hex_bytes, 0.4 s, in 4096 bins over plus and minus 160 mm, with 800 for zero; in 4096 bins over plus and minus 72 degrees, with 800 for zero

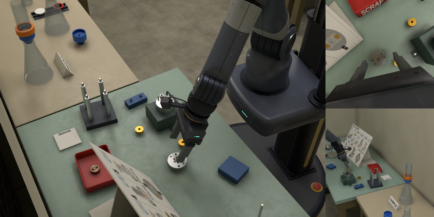R 23 943 767, -35 93 -6, -19 -1 98, 76. Base. Camera 1009, -1 72 70, 100 2 0

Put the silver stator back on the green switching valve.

7587887C67C58138A54E5800800800
